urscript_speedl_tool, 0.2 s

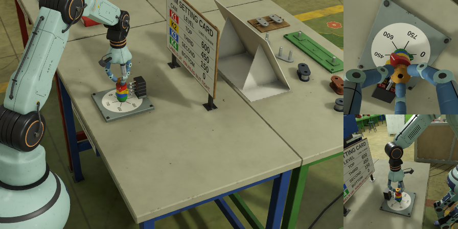R -194 1080 1618, 0 100 0, -40 0 92, 25, tips 0 -20 145, 17 10 145, -18 10 145. Base. Camera 1194, 0 61 79, 100 0 0

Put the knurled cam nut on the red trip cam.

speedl(in_tool([0.000, 0.002, 0.001, 0.00, 0.02, 2.23]), a=5)
rq_move(238)
set_thumb([0.000, 0.000, 0.000])
set_index([0.000, 0.000, 0.000])
set_middle([0.000, 0.000, 0.000])
set_base([0.000, 0.000, 0.00])
